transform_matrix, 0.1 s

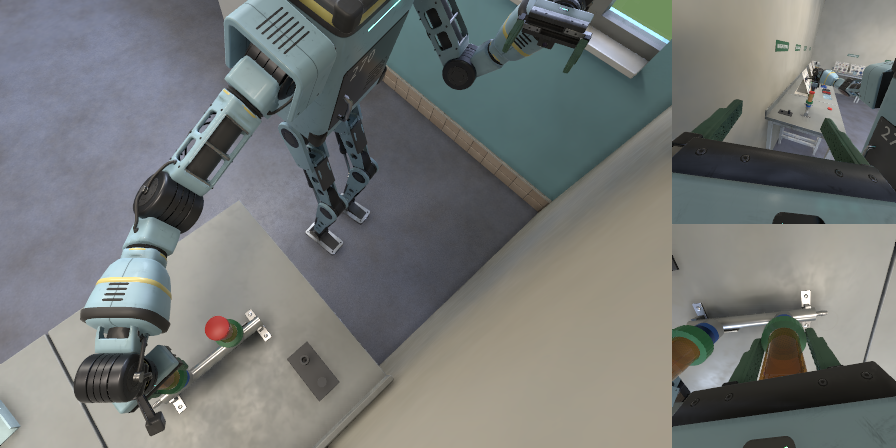R 176 -828 139, 0 0 -100, -10 -100 0, 58. L 413 82 432, 7 -100 -7, -99 -6 -9, 110. Base. Camera 443 -631 941, -23 33 -92, 80 60 1
right matrix: 0.995 -0.098 0.003 0.176 -0.098 -0.995 -0.001 -0.828 0.003 0.001 -1.000 0.139; gripper: 0.058
left matrix: -0.086 -0.994 0.067 0.413 -0.075 -0.060 -0.995 0.082 0.993 -0.091 -0.069 0.432; gripper: 0.110
base: 0.000 0.000 0.000

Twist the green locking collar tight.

right matrix: 0.828 -0.561 0.002 0.175 -0.561 -0.828 -0.002 -0.828 0.003 0.001 -1.000 0.138; gripper: 0.056
left matrix: -0.085 -0.994 0.067 0.413 -0.075 -0.060 -0.995 0.082 0.993 -0.090 -0.070 0.432
